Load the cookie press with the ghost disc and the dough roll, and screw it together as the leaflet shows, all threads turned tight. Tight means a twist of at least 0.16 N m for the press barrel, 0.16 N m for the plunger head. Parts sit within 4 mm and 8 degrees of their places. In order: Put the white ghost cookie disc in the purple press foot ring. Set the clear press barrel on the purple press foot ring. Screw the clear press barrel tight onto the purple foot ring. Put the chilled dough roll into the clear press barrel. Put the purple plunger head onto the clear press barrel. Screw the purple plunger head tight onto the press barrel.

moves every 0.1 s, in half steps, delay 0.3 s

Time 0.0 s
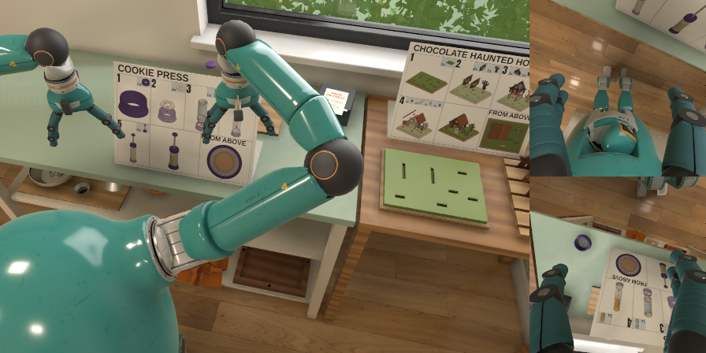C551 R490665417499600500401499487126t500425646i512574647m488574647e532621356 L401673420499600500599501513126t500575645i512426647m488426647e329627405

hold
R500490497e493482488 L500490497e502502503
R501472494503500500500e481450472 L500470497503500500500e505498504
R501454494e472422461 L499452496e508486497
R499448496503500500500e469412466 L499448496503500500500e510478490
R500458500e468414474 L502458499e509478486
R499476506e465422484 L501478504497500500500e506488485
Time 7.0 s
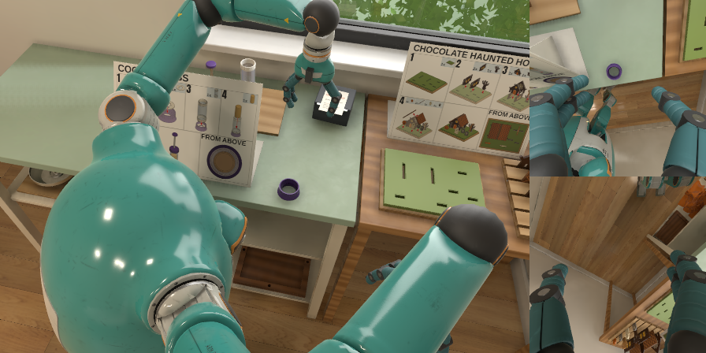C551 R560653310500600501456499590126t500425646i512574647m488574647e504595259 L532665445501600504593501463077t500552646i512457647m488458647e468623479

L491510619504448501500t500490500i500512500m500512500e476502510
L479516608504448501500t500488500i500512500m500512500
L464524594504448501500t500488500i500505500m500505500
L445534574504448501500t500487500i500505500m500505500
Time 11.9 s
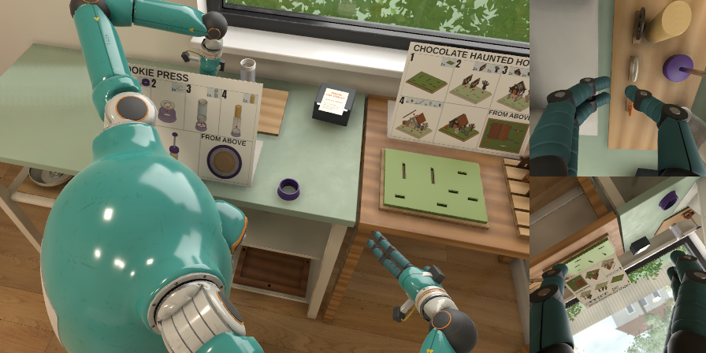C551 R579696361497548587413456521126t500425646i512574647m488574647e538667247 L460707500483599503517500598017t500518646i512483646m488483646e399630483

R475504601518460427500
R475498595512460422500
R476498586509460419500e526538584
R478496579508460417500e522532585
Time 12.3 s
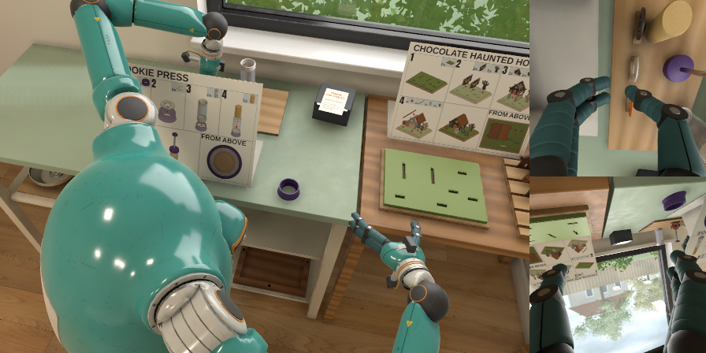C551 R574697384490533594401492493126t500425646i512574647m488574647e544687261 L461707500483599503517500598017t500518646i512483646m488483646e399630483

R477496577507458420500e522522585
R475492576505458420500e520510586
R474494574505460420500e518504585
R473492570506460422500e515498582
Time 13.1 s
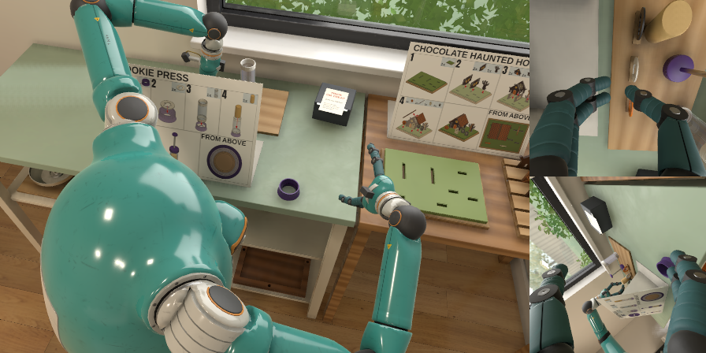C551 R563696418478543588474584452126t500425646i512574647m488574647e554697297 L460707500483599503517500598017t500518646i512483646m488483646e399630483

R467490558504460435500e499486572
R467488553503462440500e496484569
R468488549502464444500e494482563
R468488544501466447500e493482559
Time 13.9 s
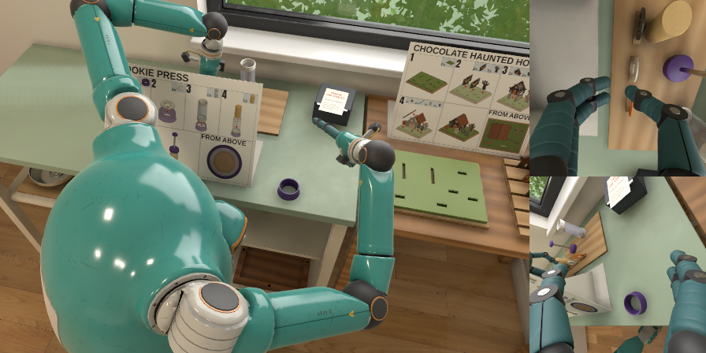C551 R549691441479561577573562471126t500425646i512574647m488574647e554691329 L460707500483599503517500598017t500518646i512483646m488483646e399630483

R475490525499476466500e489484537
R478492522499478471500e490486533
R482492516498482475500e490488527
R484494514499486479500e491490522
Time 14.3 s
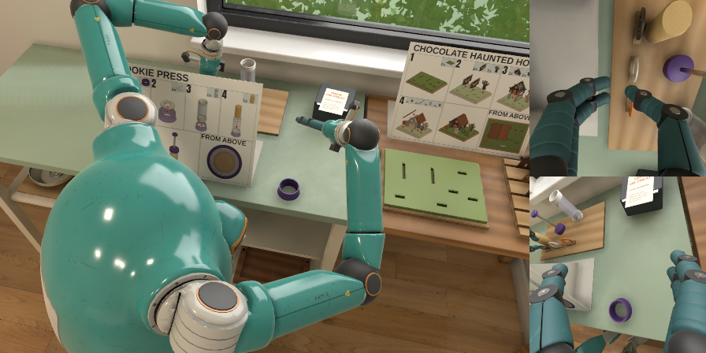C551 R543689448482566573593536489126t500425646i512574647m488574647e552688339 L460707500483599503517500598017t500518646i512483646m488483646e399630483

R489494512499488484500e493492517
R491498510499490490500e496496514
R496498506500494494500e498498507
hold
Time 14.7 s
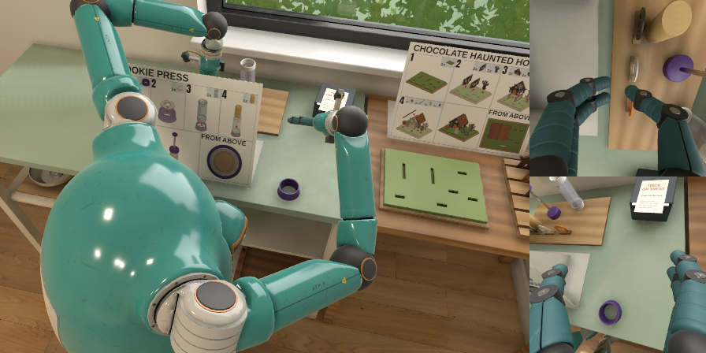C551 R539688451486570570598519501126t500425646i512574647m488574647e550685345 L461706500483599503517500598017t500518646i512483646m488483646e399630483

hold
hold
hold
hold
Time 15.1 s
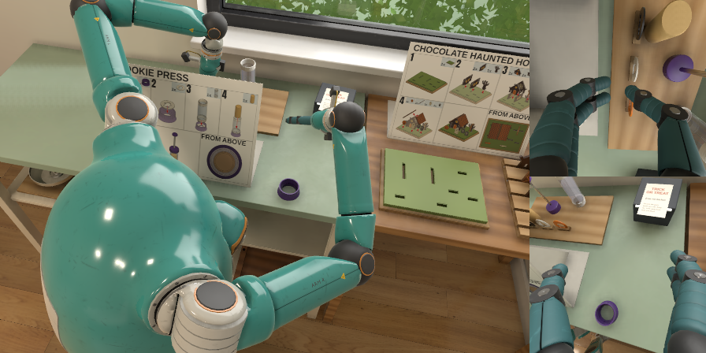C551 R539687452486571569599515505126t500425646i512574647m488574647e549684347 L461706500483599503517500598017t500518646i512483646m488483646e399630483

L501520521500502500500
L499542540
L498558545
L496562539500502500500
L494556525
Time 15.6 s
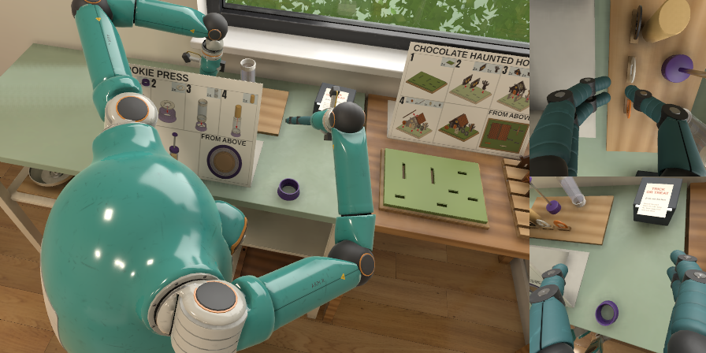C551 R539687452486571569599515505126t500425646i512574647m488574647e549684347 L461709503483599503518500598017t500518646i512483646m488483646e400631483

L492546509
L496526501
hold
L500500500
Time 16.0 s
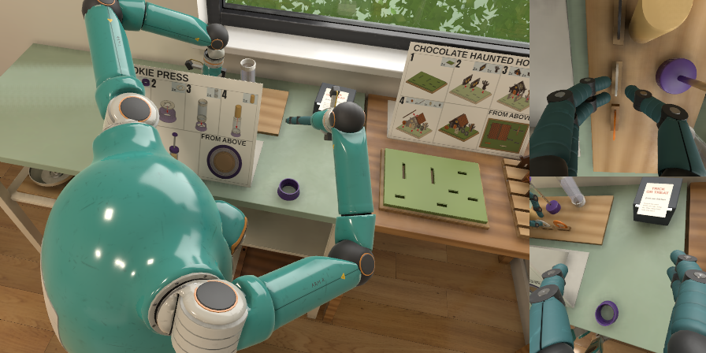C551 R539688453486571569599515505126t500425646i512574647m488574647e549684347 L459722510483598503519501598017t500518646i512483646m488483646e404633486

hold
R498500501t500504500i500496500m500496500 Lt500495500i500504500m500504500
R496500506t500512500i500488500m500488500 L500500500500498500500
R494500513 Lt500494500i500504500m500504500
R492500515t500510499i500489499m500489499 L500500500500500500500t500494500i500505500m500505500
R491500518t500507499i500489499m500489499 L500500500500502500500t500495500
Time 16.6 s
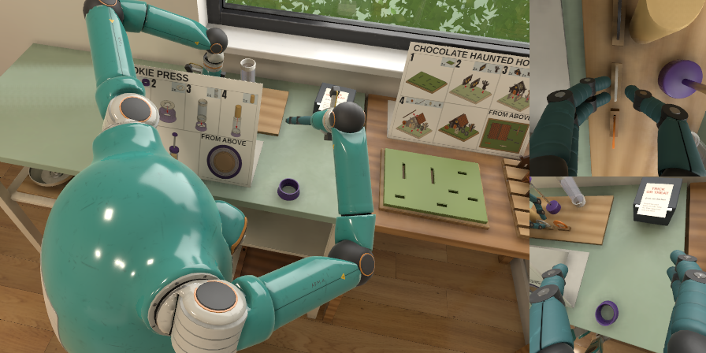C551 R539687452486571569599515505126t500426646i512573647m488573647e549684347 L459724510483598503519500598016t500517646i512484646m488484646e405634486

R491500518t500506500i500489500m500489500 Lt500495500i500505500m500505500
R490500520t500506500i500488500m500488500 L500500500500498500500t500495500i500505500m500505500
R489500523t500506500i500487497m500487497 L500500500500498500500t500499500i500505500m500505500
R489500523t500508500i500488493m500488493 L500496500t500496498i500502499m500502499
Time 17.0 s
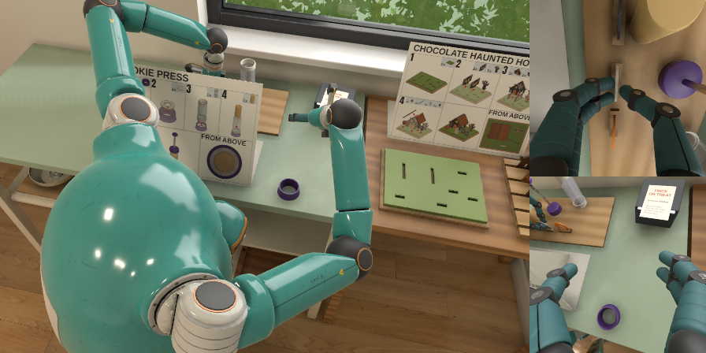C551 R537688456486571569599515505101t500440645i512558647m488558647e548683349 L459724510483598503519500598003t500510646i512489646m488489646e405634486

R490500520t500508500i500489490m500489490 L502472499t500492495i500504497m500505497
R490498520t500509498i500495493m500495493 L509446497496500499500t500487493i500506496m500507496
R490498520t500509495i500496493m500496493 L537434485485494499500t500489494i500507496
R491500518t500510492 L570436475475488500500t500490496i500508497m500508497
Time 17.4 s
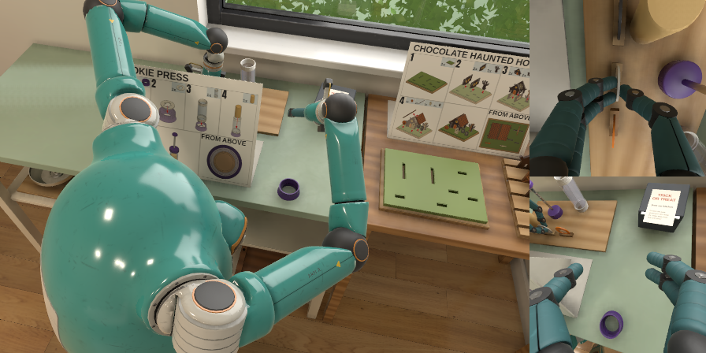C551 R535688460486571569599515505078t500447645i512542644m488542644e546681353 L459724510483598503518500598000t500509647i512492647m488492647e405634486

R493502517t500506494 L592438467466486499500
R493500517t500505493 L602442464461484496500e585508522
R492500515t500503494e488498515 L605448461458482495500e589506519
R492498513501500497500t500502499i500499500m500499500 L609452459458480495500
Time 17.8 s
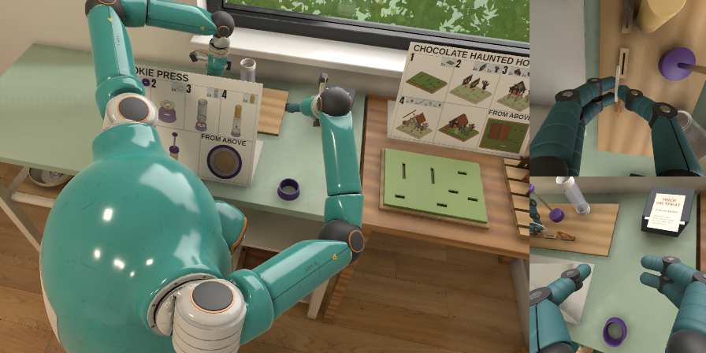C551 R532687464486571569599515505059t500459641i512534634m488534634e544679356 L467711507484598492514510599000t500507645i512491646m488491646e408633488

R496508512t500502502i500497499m500497499 L608466457458478495500
R494492515t500500499i500500499m500500499 L611464459459478491500
R493498511i500501500m500501500 L605476461461478490500
R494500508t500500497 L597484463463480491500
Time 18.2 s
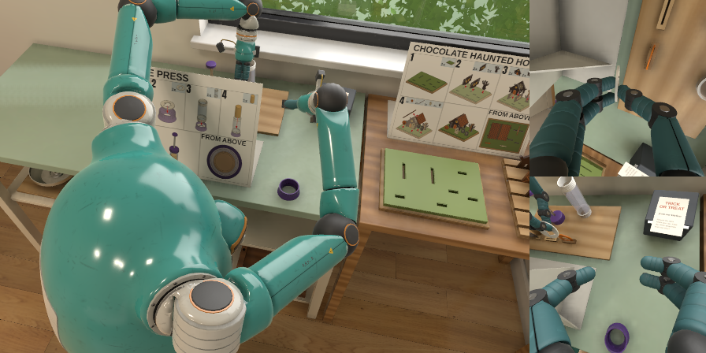C551 R531688467486571569599515505053t500464634i512534633m488534633e542679359 L490700498489592462502539592000t500507645i512491646m488491647e427636492

R497500505 L586488467467482490500
L573492471473484490500
L557494476478486492500
L545494483484490495500
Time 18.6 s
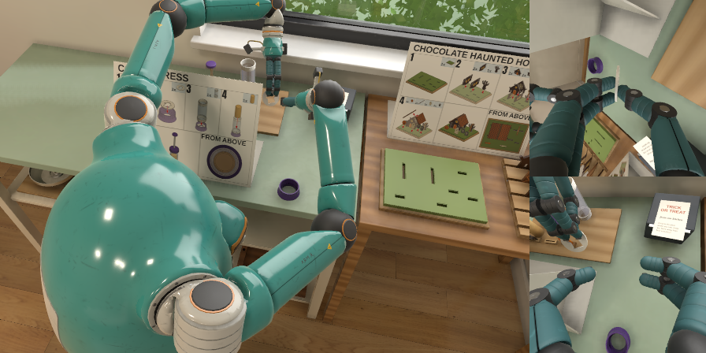C551 R530687470486571569599514505052t500465633i512534633m488534633e541677361 L513693488503577437491563577000t500507645i512491646m488491647e444641492

L524498490491494497500
hold
L500500500
hold
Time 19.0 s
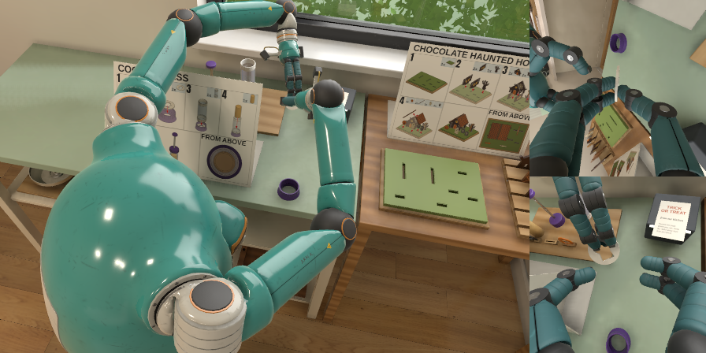C551 R529687470486571569599514505052t500465632i512534633m488534633e541677361 L526692483514565425488576564000t500507645i512491646m488491647e453646491

R499502503
R492504513498500501500
R484506527
R481512532498498501500
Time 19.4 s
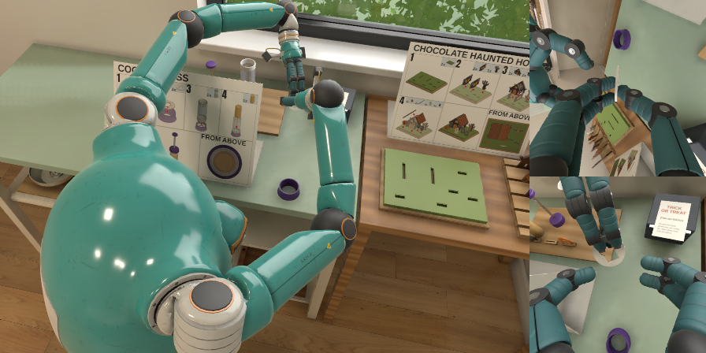C551 R529687470486571569599514505052t500465632i512534633m488534633e541677361 L527692482515564425487577563000t500507645i512491646m488491647e453646491

R483516531
R490518527
R494516521500500500500
R495510510
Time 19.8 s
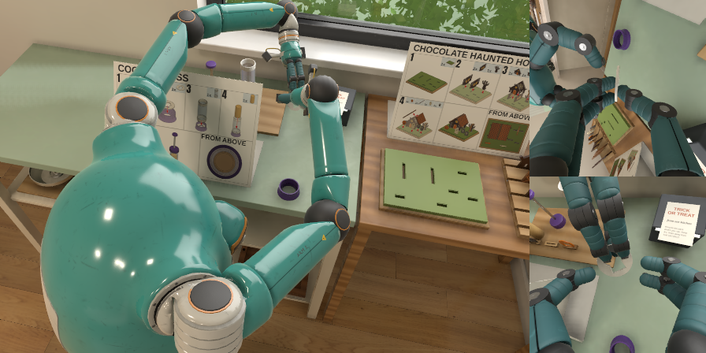C551 R526689476485572568599515506052t500465632i512534633m488534633e538675365 L527692482515564425488577563000t500507645i512491646m488491647e453646491

R499504503
hold
hold
Rt500504497i500496497m500496497 Lt500491496m500509496
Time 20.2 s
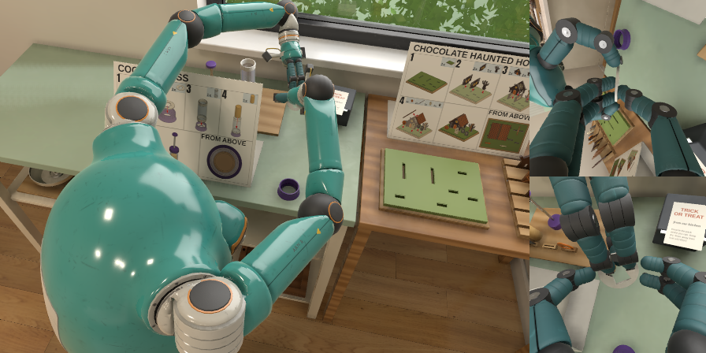C551 R525692479485572568599515506052t500465632i512534633m488534633e534674368 L527692482515564425488577563000t500507645i512491646m488491647e453646491

Rt500505497i500495497m500495497
Ri500495498m500495498
Ri500495499m500495499
Rt500497502i500495500m500495500
Ri500495500m500495500
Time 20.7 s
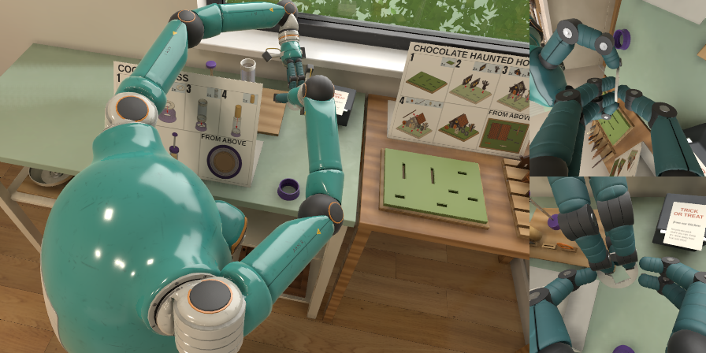C551 R525692479485572568599515506046t500468630i512531631m488531631e534675368 L527692482515564425488577563000t500507645i512491646m488491646e453646491

Ri500495500m500501500
Rt500501499i500500499m500500499
Rt500504498i500498499m500498499
hold
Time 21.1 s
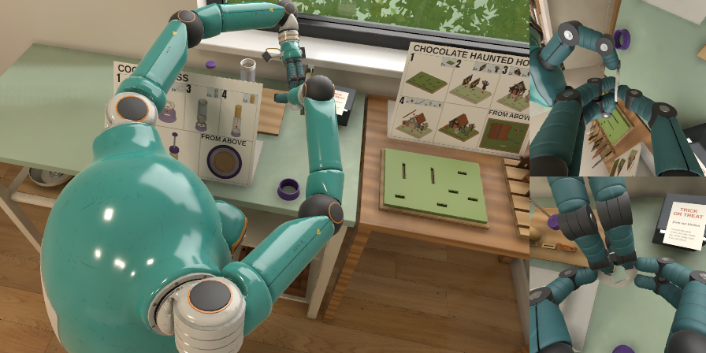C551 R525692479485572568599515506043t500467631i512526631m488527631e535675368 L527692482515564425487577563000t500507645i512491646m488491646e453646491

hold
hold
Rt500504499i500495499m500495499 L500500500500498500500t500495498i500504498m500504498
Lt500501500i500501500m500501500
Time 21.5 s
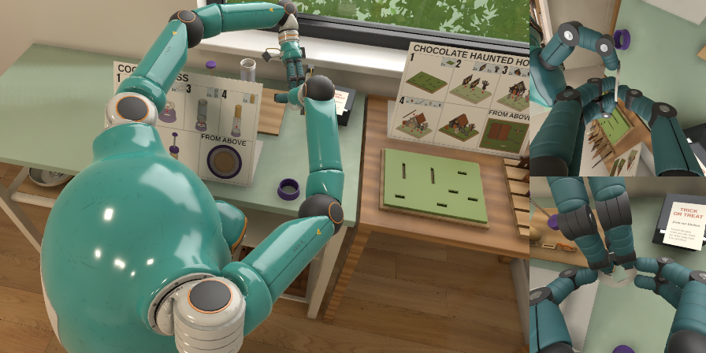C551 R525692479485572568599515506041t500468630i512526630m488527630e535675368 L527692482515564425487577563000t500507645i512491646m488491646e453646491

Lt500502500i500498500m500498500
L501498502t500503500i500497500m500497500
L499492509t500503500i500496500m500496500
L496484518t500509500i500492500m500492500
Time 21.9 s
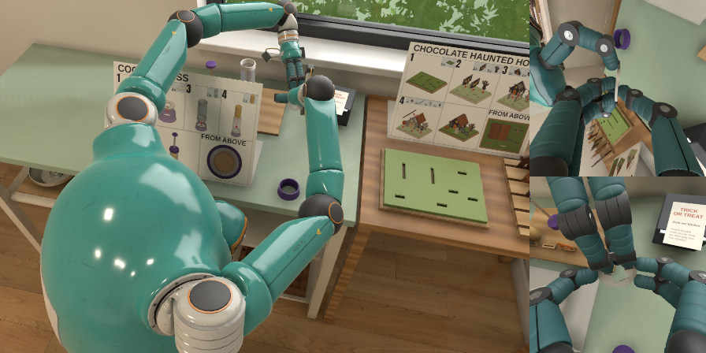C551 R525692479485572568599515506041t500468630i512526631m488526631e535675368 L527692483515564425487577563000t500508646i512491647m488491647e452646491

L488472540503502501500t500516500i500485500m500485500
R501502497497498499500 L478464560507500502500t500523500i500478500m500478500
R501510477491494497500 L462478574523498505500t500524500i500476500m500476500
R499522452479488494500 L443500582539498508500i500484500m500484500
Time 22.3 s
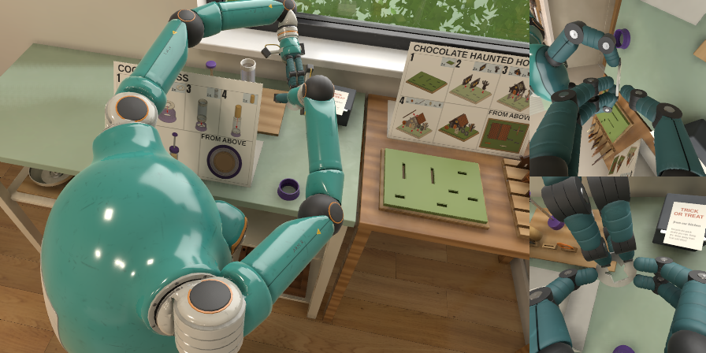C551 R525692479485572568599515506041t500468630i512526631m488526631e534675368 L527689486515564425487577563012t500514646i512485646m488485647e453646491

R497534429470482491500 L434512586546498510500
R495540415462478487500e516502486 L431516584548498511500
R495548405457476485500 L433518584548498511500
R494550401454476484500 L434518581547498509500e448472503
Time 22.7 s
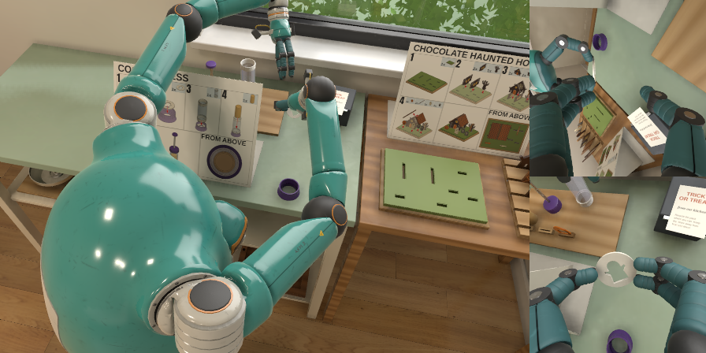C551 R525696472484579559599512511041t500468630i512526631m488526631e536674367 L517686502513578439484562577060t500539646i512462647m488462647e452642491

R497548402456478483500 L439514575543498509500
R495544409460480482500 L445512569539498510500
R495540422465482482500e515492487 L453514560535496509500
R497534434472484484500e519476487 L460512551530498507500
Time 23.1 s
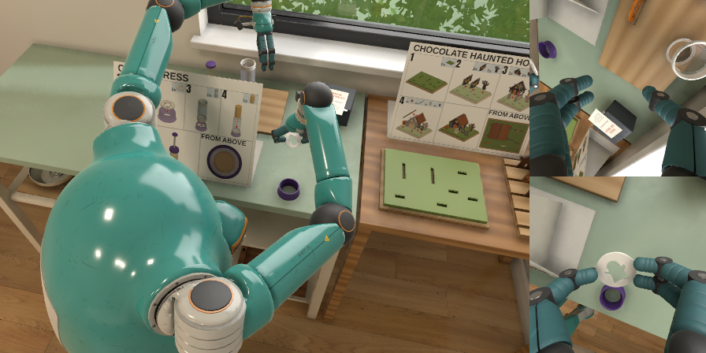C551 R524706451487594530597506524041t500468630i512526631m488526631e540675363 L502690521507595470479531593063t500541646i512461647m488461647e441636492

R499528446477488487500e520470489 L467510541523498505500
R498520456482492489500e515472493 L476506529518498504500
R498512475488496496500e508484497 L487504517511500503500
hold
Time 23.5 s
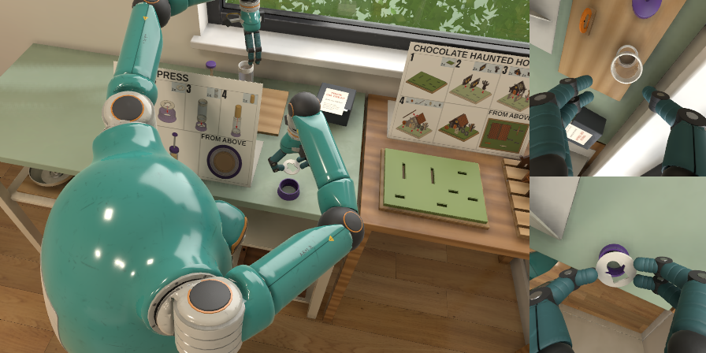C551 R523715435497600507593500536041t500468630i512526631m488526631e544673360 L492693534502600493477507597063t500541646i512461647m488460647e433634491

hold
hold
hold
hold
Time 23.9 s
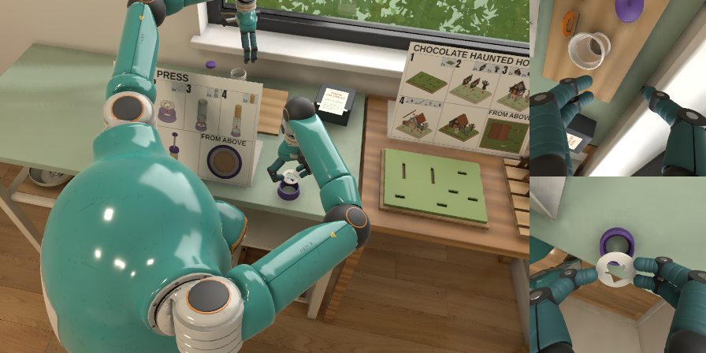C551 R523717430500600500592500538041t500468630i512526631m488526631e546670359 L490694537500600500476500597063t500541646i512461647m488460647e430633491

R499512503 L489504480
R498524507498500501500 L478510459
R498532507 L469514445
R498532507498500501500 L470520443
R499532504 L480534458
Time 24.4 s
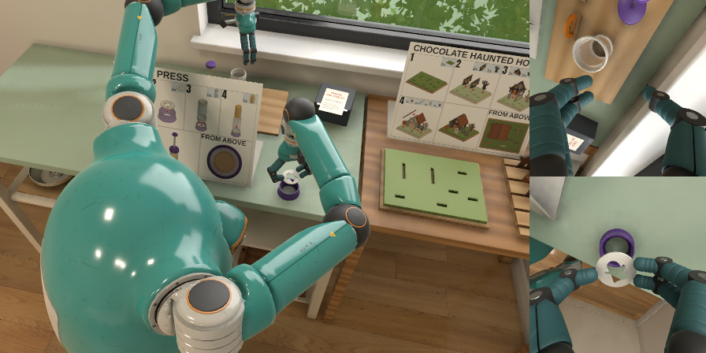C551 R523719430500600499592500538041t500468630i512526631m488526631e545670359 L489694535500600500476500597063t500541646i512461647m488460647e429633491

R499528504 L489546480
R501524502500500500500 L496548495
R501520502 L499538498
R500512500 L500522500
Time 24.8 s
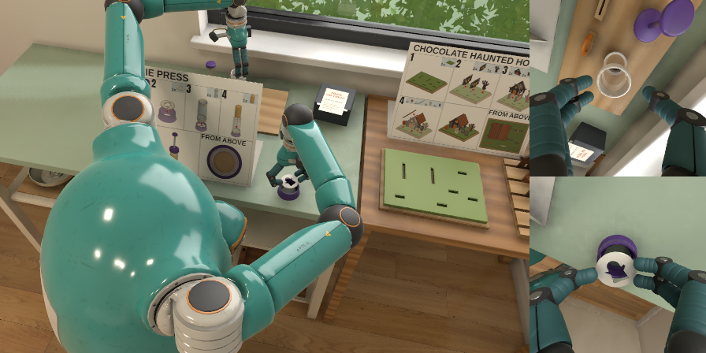C551 R522725432499600498592501538041t500468630i512526631m488526631e543673360 L483700525500600500476500597063t500541646i512461647m488460647e417632490

hold
hold
hold
Rt500502501i500498501m500497501
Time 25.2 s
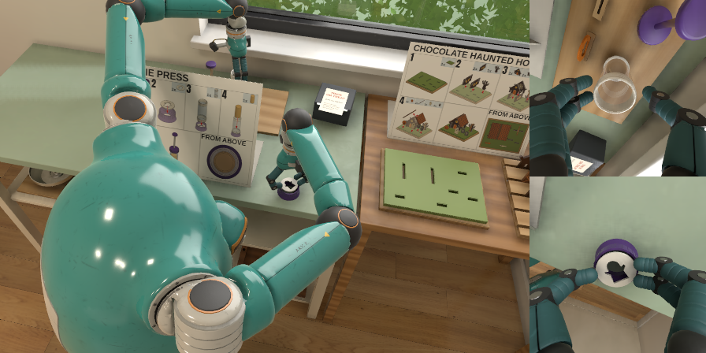C551 R522729432499600498592501538041t500468630i512526631m488526631e543675360 L483707524500600500476500597063t500541646i512461647m488460647e417634490

Rt500495509i500509510m500508510
Rt500476516i500528517m500528517
Rt500465514i500539514m500543514
Rt500467507i500535507m500539506
hold
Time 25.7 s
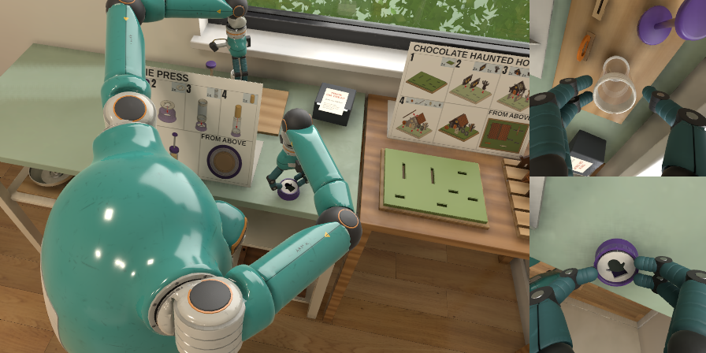C551 R522729432499600498592501538046t500466636i512529636m488529636e543675360 L483707524500600500476500597063t500541646i512461647m488460647e418634490

Rt500489498
Ri500506498m500503499
Ri500505499
R500500500503500501500t500510500i500494499m500492500 L499500498t500495500i500505500m500505500
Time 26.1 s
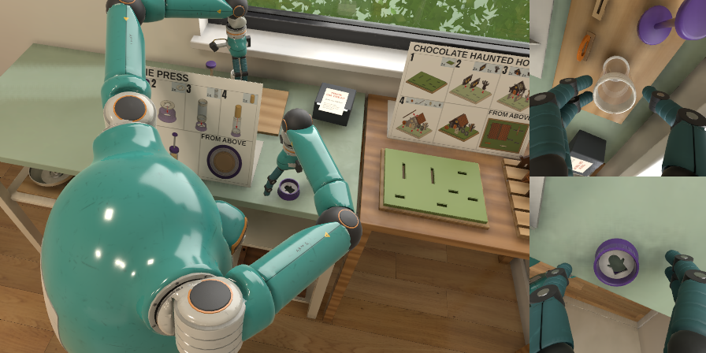C551 R522729432499600498592501538125t500429647i512569648m488572647e543675360 L483707524500600500476500597063t500541646i512461647m488460647e418634490

R499500498511500503500t500512500i500488500m500488500 L501500497500498500500
R501502496521500506500t500512500m500488500 L501500497t500495500i500505500m500505500
R503502495526500508500t500508499i500490499m500489499 L501500497500502500500t500495500i500505500m500505500
R503504495528500508500t500506500i500489500m500489500 Lt500495500i500505500m500505500
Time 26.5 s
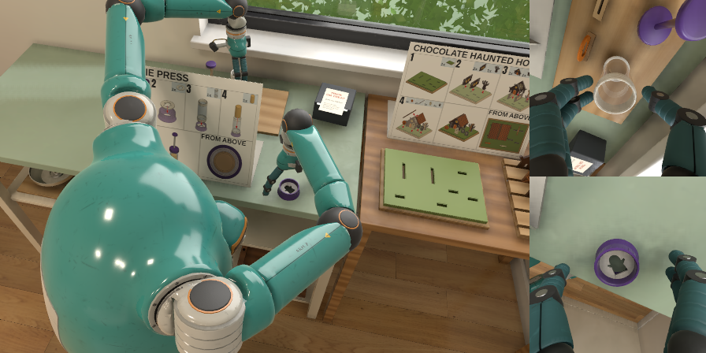C551 R522729432499600500592501538121t500431646i512569647m488569647e543675360 L483707524500600500476500597059t500539646i512462647m488462647e417634490

R501504496530500507500t500505500i500489500m500488500 L500500500500500500500t500494500i500505500m500505500
R501504496532500508500t500506500i500488500m500488500e518542439 Lt500494500i500505500m500505500
R501502496532498508500t500507500i500495500m500495500 Lt500494500i500505500m500505500
R501504496530498509500t500508500i500495500m500495500 L503486497t500494498i500504499m500504499
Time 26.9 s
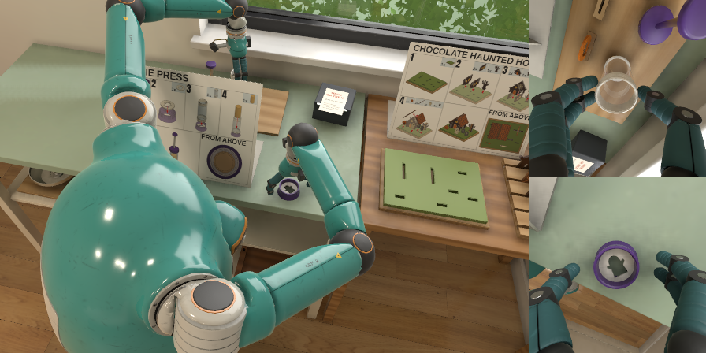C551 R522729432494598519592498538095t500442646i512554647m488554647e549680350 L483707524500600500477500597048t500533646i512468647m488468647e417634490

R501506496530498509500t500508500 L508462491t500484495i500512497m500512497
R501504496532498508500t500499500i500496500m500496500 L523446475500498500500t500474490i500519494m500519494
R501502496532498508500t500508500i500489499m500489499 L548450448t500473490i500521494m500521494
R501504496530498509500t500503500i500499500m500499500 L568458426501498502500t500473490i500522494m500522494
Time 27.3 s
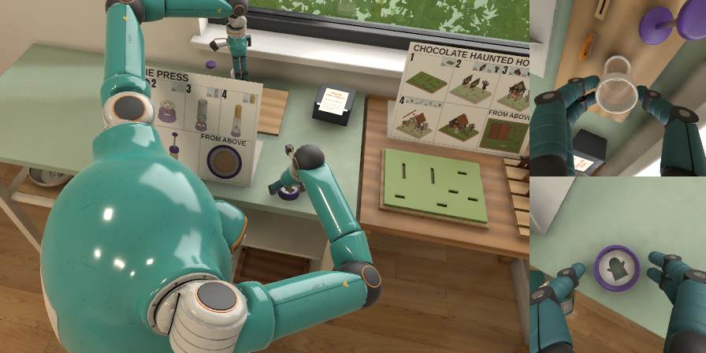C551 R522729431487590541592495538079t500450646i512546647m488546647e552688337 L484705523500600500476500597043t500530646i512470647m488470647e417634490

R501506496530496509500t500507500i500497500m500497500 L578458419501496502500e552486504
R499506496532496508500t500500499i500505500m500505500e485546444 L581456416498496501500e559482501
R499504496532496508500m500504500 L581456414e563480498
R499508496530496509500 L575466409498498501500
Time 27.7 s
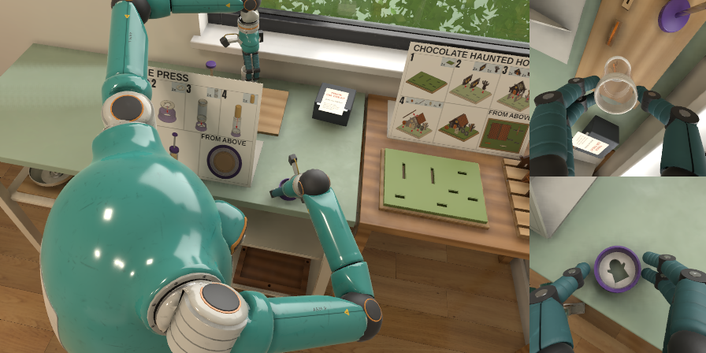C551 R522729431481577561592492538068t500455646i512540646m488540646e552696325 L495694512500600500475500597041t500529645i512471646m488471646e421632490

R504500499532496508500t500499500 L571466404500496500500
R501504496530496509500 L564478396500496500500
R499506496528496509500 L556490390500496500500
R499504498528496508500 L544502386500496500500
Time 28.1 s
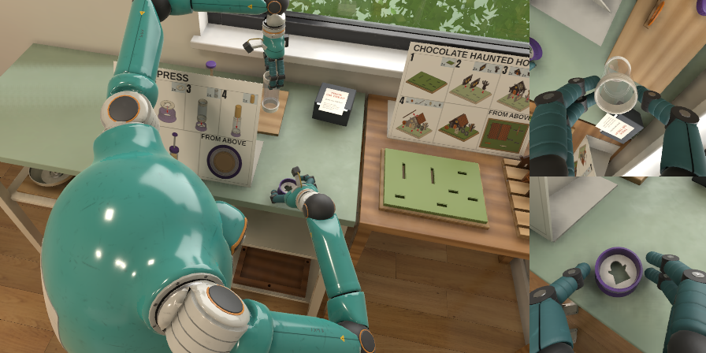C551 R523729431475560576592489539071t500455645i512543646m488544646e549705313 L512686492500600500472500596041t500529645i512471646m488471646e435628490

R499506498525498506500 L533514384497496499500e552490485
R499504498521498506500 L521522385497496499500e549490483
R499502498516498505500 L509528394498496501500e545496485
R500504500509498503500 L502536406e542504488
